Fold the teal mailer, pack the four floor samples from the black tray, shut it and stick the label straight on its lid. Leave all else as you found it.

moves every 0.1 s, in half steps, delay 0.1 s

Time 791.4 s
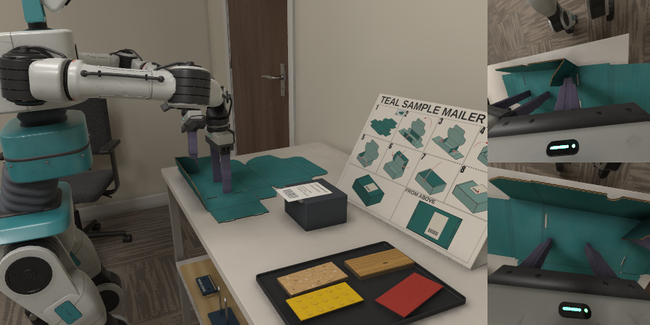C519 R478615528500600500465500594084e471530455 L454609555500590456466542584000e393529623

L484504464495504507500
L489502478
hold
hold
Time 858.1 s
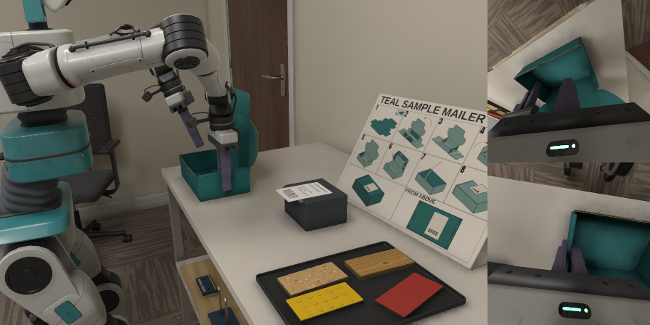C519 R482610511500600500465500594010e471507446 L462588547541591489503511599000e399509618

L502498468498524473500
R498512499 L502498468496524473500
L501498466496524473500
L502498462498524473500
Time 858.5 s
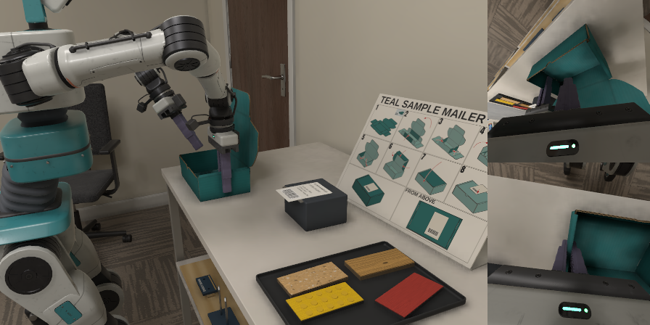C519 R482611511500600500465500594009e472508446 L462588540556580478523510597000e396514621

L505498461498524473500e493530506
L508500454496522473500e502534501
L511502446496522473500
L520504428497520475500
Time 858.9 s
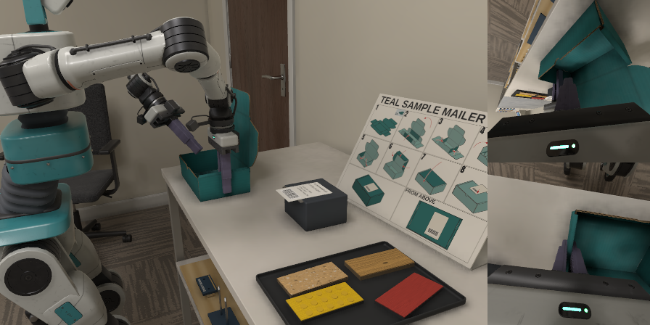C519 R482612511500600500465500594009e472508446 L464588530566567466541505591000e396521621

L527510416497518480500
L530510413498514484500
L529512423498510488500e547534446
L524516441
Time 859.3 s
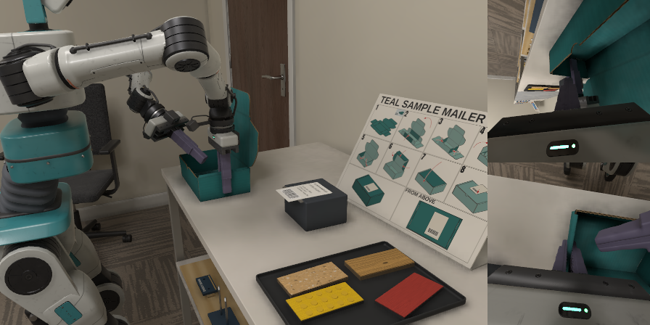C519 R482612511500600500465500594009e472508447 L470590512570558458551501586000e406532611

L516518461501502498500
L507512481
hold
hold
